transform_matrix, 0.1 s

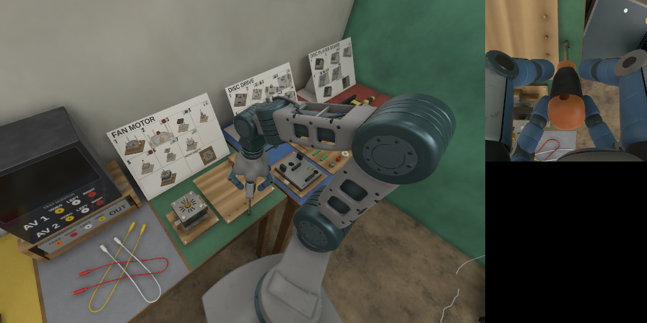R 377 -37 988, 0 0 -100, -89 45 0, 41, tips 0 -30 157, 31 0 157, 0 30 158, -30 0 157. Base. Camera 13 134 1561, 62 -24 -75, -37 -93 0
matrix: -0.450 -0.893 0.001 0.377 -0.893 0.450 -0.002 -0.037 0.002 -0.002 -1.000 0.988; gripper: 0.041; thumb: 0.000 -0.030 0.157; index: 0.031 0.000 0.157; middle: 0.000 0.030 0.158; ring: -0.030 0.000 0.157
base: 0.000 0.000 0.000

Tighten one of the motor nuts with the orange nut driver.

matrix: -0.450 -0.893 0.001 0.377 -0.893 0.450 -0.002 -0.037 0.001 -0.002 -1.000 0.988; gripper: 0.032; thumb: 0.000 -0.026 0.156; index: 0.026 0.000 0.156; middle: 0.000 0.024 0.156; ring: -0.024 0.000 0.156
